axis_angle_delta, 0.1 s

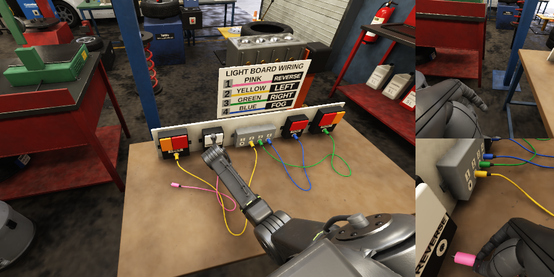R 581 -311 37, 68 12 -72, -31 -85 -44, 0, tips 12 31 105, 14 47 106, 6 36 57, -8 35 51, -18 33 46. L 421 342 170, -10 -64 -76, -96 -13 24, 26, tips 12 -12 104, 13 -66 106, 5 -36 62, -8 -34 55, -18 -33 50. Base. Head -27 45. Camera 125 -36 694, 63 -32 -70, -46 -89 0

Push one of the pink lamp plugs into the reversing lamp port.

right position: -0.5 -0.5 0.9; rotation: 0.98 -0.18 -0.08 12.5; thumb: 0.1 0.7 -0.2; index: 0.1 -0.7 -0.2; middle: 0.0 0.0 0.0; ring: 0.0 0.0 0.0; little: 0.0 0.0 0.1
left position: 0.0 0.0 0.0; gripper: 2.6; thumb: 0.0 0.0 0.0; index: 0.0 -0.1 0.0; middle: 0.0 0.0 0.0; ring: 0.0 0.0 0.0; little: 0.0 0.0 0.0
base: 0.0 0.0 0.0
